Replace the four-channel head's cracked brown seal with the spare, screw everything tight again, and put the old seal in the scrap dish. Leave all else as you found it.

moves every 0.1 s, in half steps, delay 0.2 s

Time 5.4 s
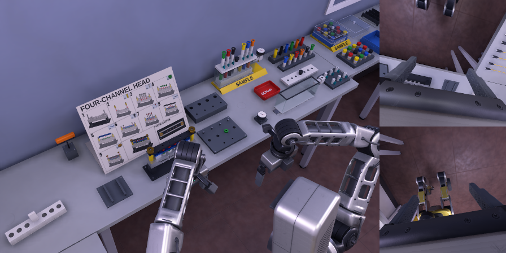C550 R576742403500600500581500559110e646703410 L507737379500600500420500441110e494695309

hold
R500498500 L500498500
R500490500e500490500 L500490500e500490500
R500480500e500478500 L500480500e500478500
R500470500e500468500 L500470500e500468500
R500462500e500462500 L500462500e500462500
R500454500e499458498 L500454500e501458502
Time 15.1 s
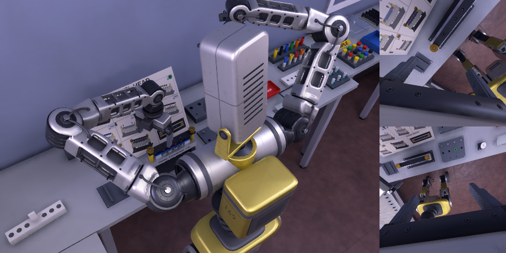C550 R538685467500600500584500554110e608647469 L478742440500600500586500450110e428672390

hold
hold
hold
hold
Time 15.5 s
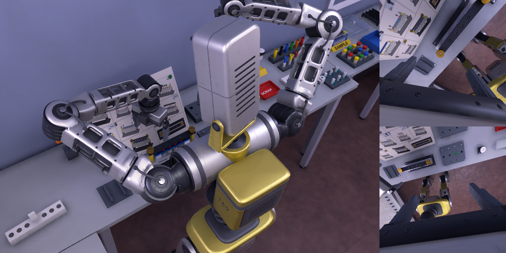C550 R536685471500600500584500554110e606647473 L476742444500600500586500449110e425672395

hold
hold
E499501
E494516
E483545
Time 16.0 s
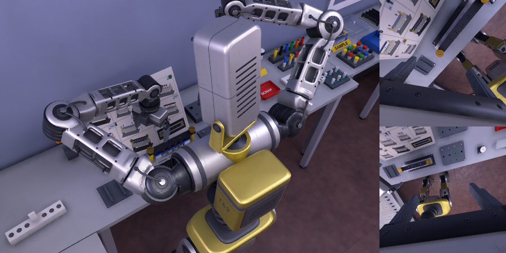C550 R536685470500600500584500554110e606647473 L476741444500600500586500449110e425672394

E471578
E461603
E458610
E463597
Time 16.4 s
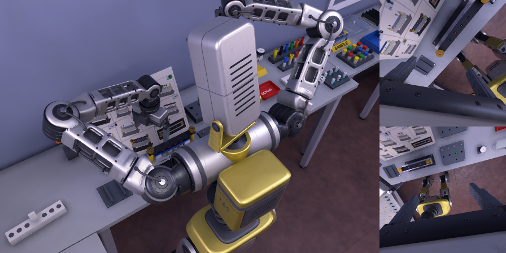C550 R536685470500600500584500554110e606647473 L476741444500600500586500449110e425672394

E475566
hold
hold
hold
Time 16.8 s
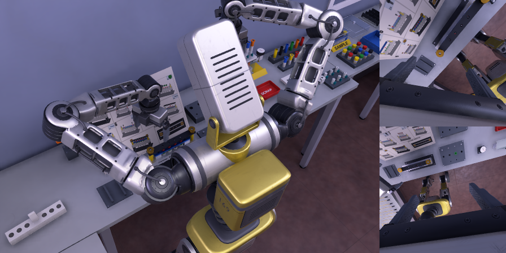C550 R536685470500600500584500554110e606647473 L476741444500600500586500449110e425672394

hold
hold
hold
R497508501500510500500 L496504495500500500470
R494518501500526500491 L492508490500500500460
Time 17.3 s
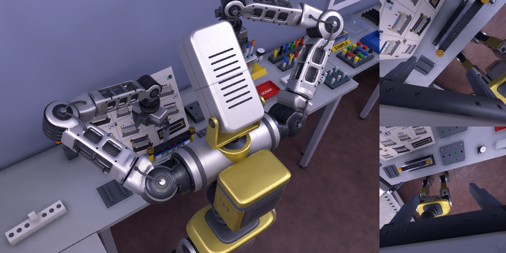C550 R536685470500600500584500554110e606647473 L476741444500600500586500449110e425672394

R490536501500548500500e496504507 L492510487500500500460
R486550500500568500485e492506509 L493510488500500500480
R483564500500586500500e487510515 L496506492
R480572501500598500491e483508515
